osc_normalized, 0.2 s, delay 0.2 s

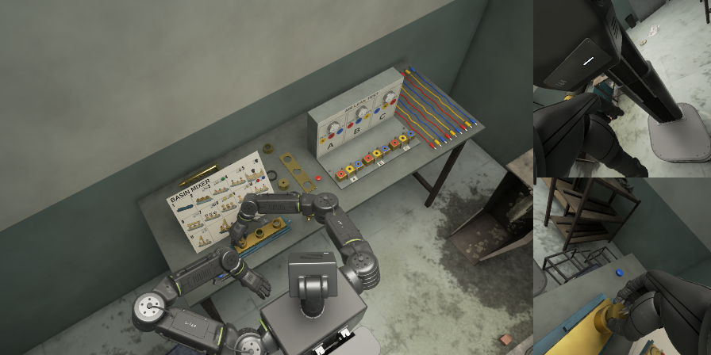R 511 29 83, 0 -1 -100, -25 97 -1, 20, tips 13 22 104, 20 53 105, 4 55 105, -9 36 47, -18 35 43. L 263 101 220, 1 0 -100, 89 45 1, 78, tips 12 7 104, 18 -82 106, 4 -85 105, -10 -85 102, -24 -85 87. Base. Camera -189 192 1692, 48 -22 -85, -53 -85 -8

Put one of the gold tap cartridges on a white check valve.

[0.003, 0.001, 0.002, 0.001, 0.000, -0.056, 0.89, 0.000, 0.000, 0.000, 0.000, 0.000, 0.000, -0.002, -0.003, -0.006, 0.000, 0.000, 0.000, 0.000, 0.000, 0.000, 0.000, 0.000, 0.000, 0.000, 0.000, 0.000, -0.93, 0.000, 0.000, 0.000, 0.000, 0.000, 0.000, 0.000, 0.000, 0.000, 0.000, 0.000, 0.000, 0.000, 0.000, 0.000, 0.000, 0.000, 0.000]
